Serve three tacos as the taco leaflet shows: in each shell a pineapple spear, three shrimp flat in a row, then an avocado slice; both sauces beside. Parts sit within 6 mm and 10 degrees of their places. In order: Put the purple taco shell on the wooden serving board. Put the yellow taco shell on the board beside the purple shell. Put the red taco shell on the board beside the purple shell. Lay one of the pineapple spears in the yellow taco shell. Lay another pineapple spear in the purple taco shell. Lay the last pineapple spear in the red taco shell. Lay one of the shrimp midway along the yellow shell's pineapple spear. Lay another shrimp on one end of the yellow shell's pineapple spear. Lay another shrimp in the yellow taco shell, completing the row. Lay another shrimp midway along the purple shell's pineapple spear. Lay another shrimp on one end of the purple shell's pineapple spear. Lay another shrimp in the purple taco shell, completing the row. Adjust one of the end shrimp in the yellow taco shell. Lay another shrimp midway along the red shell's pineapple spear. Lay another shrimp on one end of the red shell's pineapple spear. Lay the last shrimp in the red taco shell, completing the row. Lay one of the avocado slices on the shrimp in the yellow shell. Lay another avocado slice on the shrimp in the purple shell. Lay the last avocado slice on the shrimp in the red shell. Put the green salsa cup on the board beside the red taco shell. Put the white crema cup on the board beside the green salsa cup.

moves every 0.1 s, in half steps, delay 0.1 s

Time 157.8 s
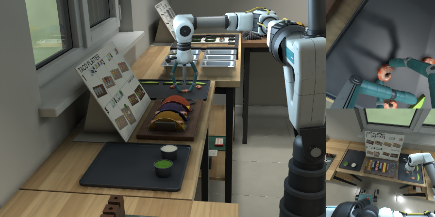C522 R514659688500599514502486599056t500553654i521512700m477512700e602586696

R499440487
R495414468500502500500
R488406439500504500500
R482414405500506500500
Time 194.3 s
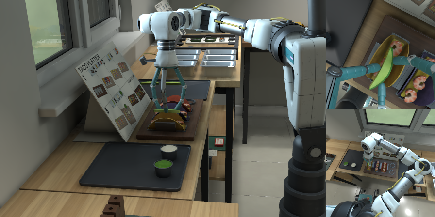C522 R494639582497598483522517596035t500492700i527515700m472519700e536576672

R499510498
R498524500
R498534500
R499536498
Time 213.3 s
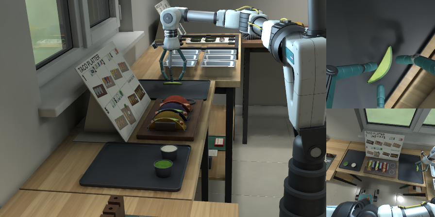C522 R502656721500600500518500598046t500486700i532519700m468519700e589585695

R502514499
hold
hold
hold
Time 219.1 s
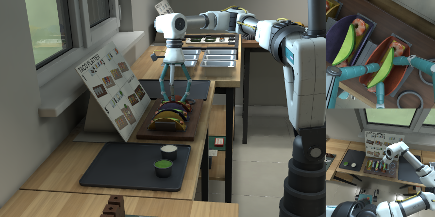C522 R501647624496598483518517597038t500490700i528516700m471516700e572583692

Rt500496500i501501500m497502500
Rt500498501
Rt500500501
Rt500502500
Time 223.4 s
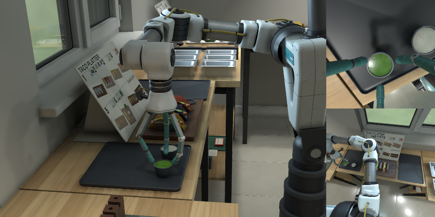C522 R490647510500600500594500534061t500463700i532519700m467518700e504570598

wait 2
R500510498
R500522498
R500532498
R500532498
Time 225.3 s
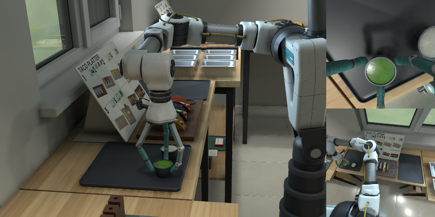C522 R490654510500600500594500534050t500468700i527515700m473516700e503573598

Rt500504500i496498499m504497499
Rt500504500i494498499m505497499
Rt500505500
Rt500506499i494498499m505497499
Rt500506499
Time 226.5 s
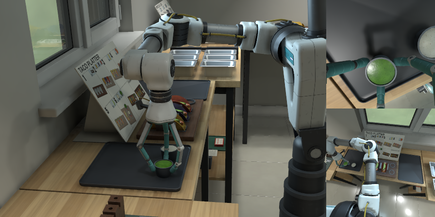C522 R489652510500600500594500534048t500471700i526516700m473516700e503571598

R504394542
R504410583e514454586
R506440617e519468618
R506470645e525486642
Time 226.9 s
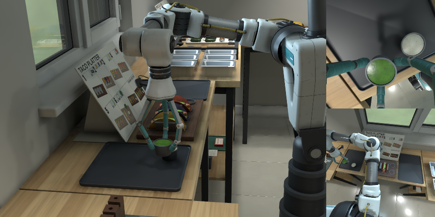C522 R490637520499600500594501534048t500471700i526516700m473516700e506563611

R507488658500500498500e533500650
R507496664
R509498665
R509498665
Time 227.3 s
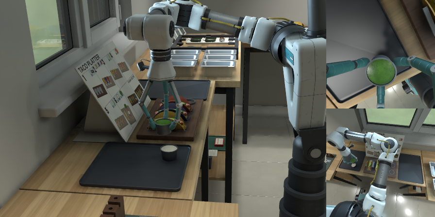C522 R491634548499600499594501534048t500471700i526516700m473516700e513564638

R507498664
R507498664
R507498664e596522628
R507496664e604522620
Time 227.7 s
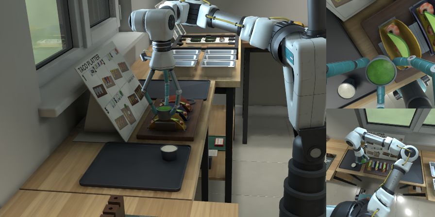C522 R492635577500600499594501534048t500471700i526516700m473516700e528568662

R507496664e611520609
R507498664e614522598
R507496664
R509498665
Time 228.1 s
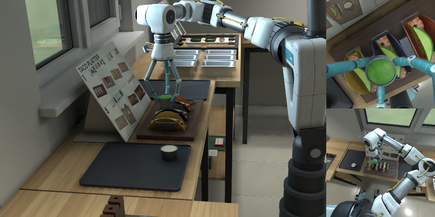C522 R493635606500600499594501534048t500471700i526516700m473516700e547571679

R507498664
R507498658
R508500646
R506518617
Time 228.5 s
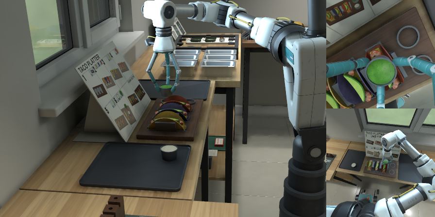C522 R494635635500600499594500534048t500471700i526516700m473516700e565576689

R506540584
R503556546
R501558521
R501540504
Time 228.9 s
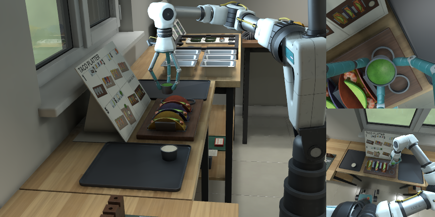C522 R495642649500600500594500534048t500471700i526516700m473516700e572580692

hold
hold
R503498497
hold
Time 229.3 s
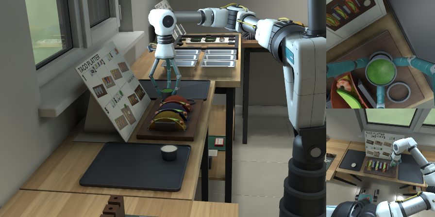C522 R495646649500600500594500534048t500471700i526516700m473516700e572581692

hold
R503504497
R503510497
R502516499
R500516498
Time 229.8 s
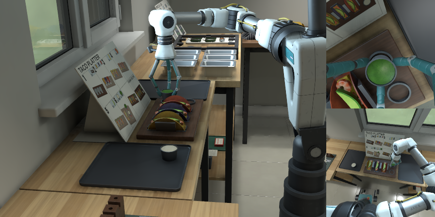C522 R495648649500600500594500534048t500471700i526516700m473516700e572581692

R500512498
R500508498
hold
hold
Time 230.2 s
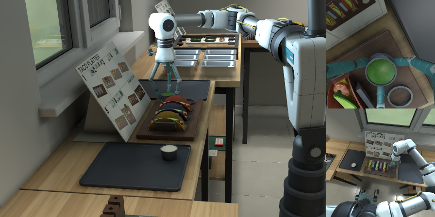C522 R495650649500600500594500534048t500471700i526516700m473516700e572582692

hold
Rt500496500i504502500m496502500
R503496497
Rt500496500i504502500m496503500
Rt500496500i503502500m497502500
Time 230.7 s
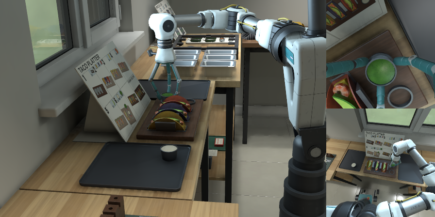C522 R495650649500600500594500534055t500467700i529518700m470517700e573582692

R502498499i501500500
hold
Rm499500499
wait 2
R503474497e502490500
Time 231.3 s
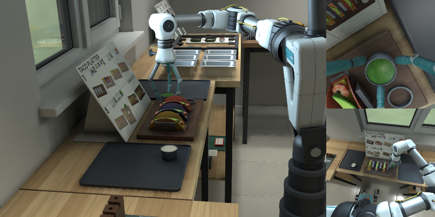C522 R495650649500600500594500534060t500464700i531518700m468519699e573582692

R501452496e502484500
R502436490
R503436480
R501454453
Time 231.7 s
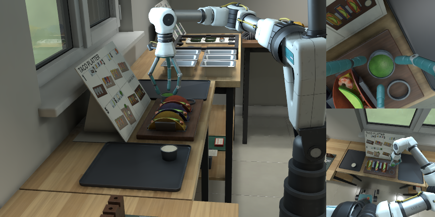C522 R495642648500600500594500534060t500464700i531518700m468519699e572579692

R501474422
R501490387
R502496365
R504498351e417478461
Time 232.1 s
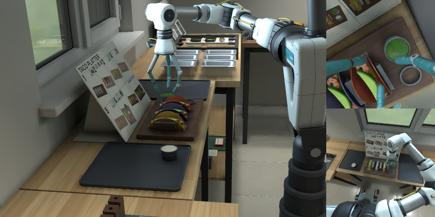C522 R494639632500600500594500534060t500464700i531518700m468519699e562577688

R503498344
R503498342
R503498344
R503498344e402478422
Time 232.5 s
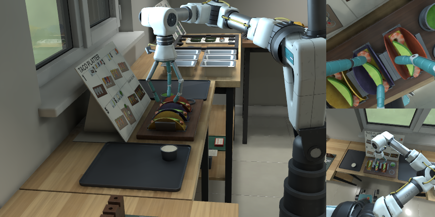C522 R494639605500600501594500534060t500464700i531518700m468519699e544572677

R503498344
R503498344
R503500342
R503504342
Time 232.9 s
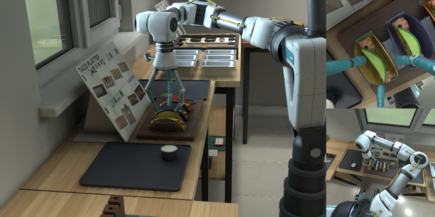C522 R494639578500600501594500534060t500464700i531518700m468519699e526568660

R503508342e422492382
R503518344e429496376
R504526349
R504530365
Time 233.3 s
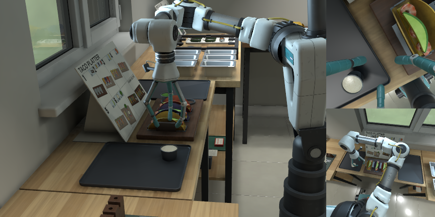C522 R494642551500600501594499534060t500464700i531518700m468519699e512567637

R503530386
R502526422
R501518453
R501510480
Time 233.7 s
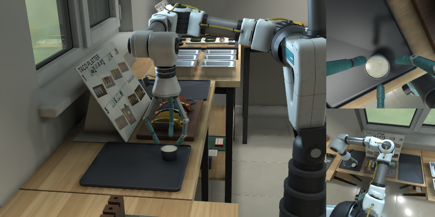C522 R494647536500600501594499534060t500464700i531518700m468519699e507569623

R502504492
hold
hold
hold
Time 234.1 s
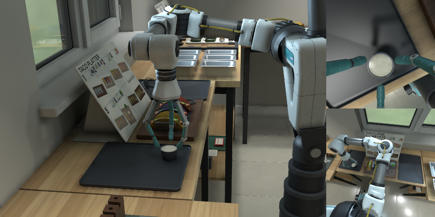C522 R494647535500600500594500534060t500464700i531518700m468519699e506570622

Rt500498499i502501499
hold
hold
hold
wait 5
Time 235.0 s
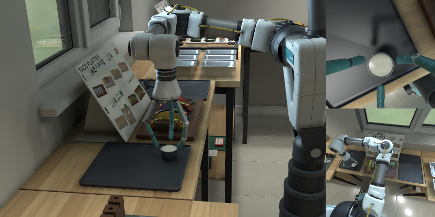C522 R494647535500600500594500534063t500462699i533519699m468519699e506570622

R502510499
R502522499
R502530499
R502530499
R502524499
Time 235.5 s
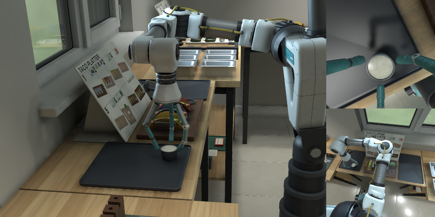C522 R494651535500600500594500534063t500462699i533519699m468519699e506572622

R502518499500500502500
hold
hold
hold
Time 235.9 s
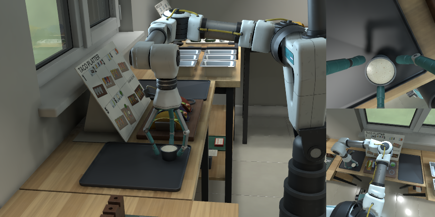C522 R494654535500600500594500534063t500462699i533519699m468519699e506573623

Rt500503500i497498500m503498500
hold
Rm503498500
Rt500503500i497498500m503498500
Rm503498500
Rt500503500i497498500m503498500
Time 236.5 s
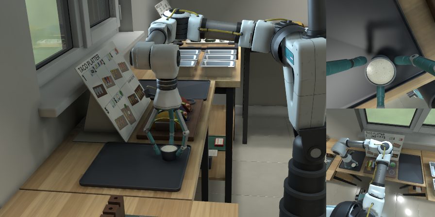C522 R494654535499600500594501534054t500466699i529517699m472516699e506573623

Rt500503500i497498500m503498500
Ri497498500m503498500
Rt500502501m503498500
Ri497499501m504498500
Rt500502501
Rt500504500m505498499
Rt500506499i495497499m506497499
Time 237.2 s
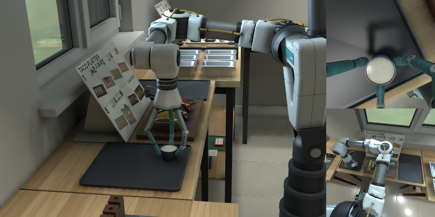C522 R494654535499600500594501534049t500469701i527516701m474515700e506573623

Rt500506499
R502484499
R502458499
R504426509
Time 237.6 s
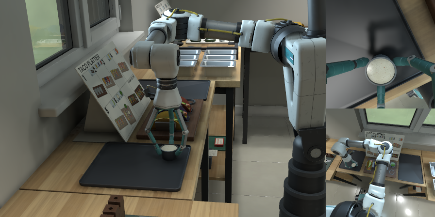C522 R494652535499600500594501534048t500470700i527516701m474516700e506572623

R508398527
R516400562
R523424600e544462599
R529458635
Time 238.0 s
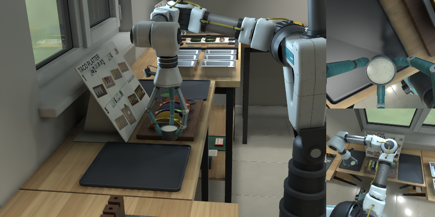C522 R496637544499600500594501534048t500470700i527516701m474516700e511565632

R530480656
R534492663
R536496665
R536496665
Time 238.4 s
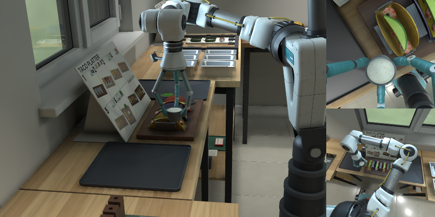C522 R501634572499600499594502534048t500470700i527516701m474516700e525566658

R536498665e626526632
R534498665
R536496665
R536496665
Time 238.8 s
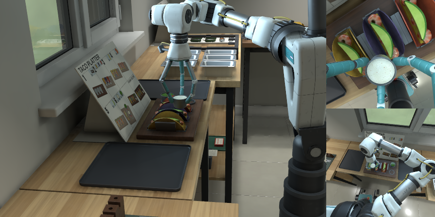C522 R507634602499600499594501534048t500470700i527516701m474516700e549571680

R536496665
R532498662
R532498656
R529510635
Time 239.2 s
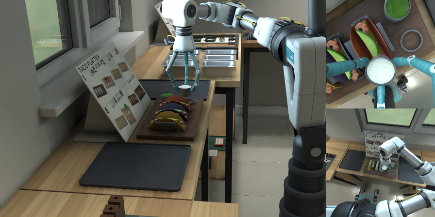C522 R513634631499600499594501534048t500470700i527516701m474516700e575578692

R522530602
R515548563
R506558532
R503550511
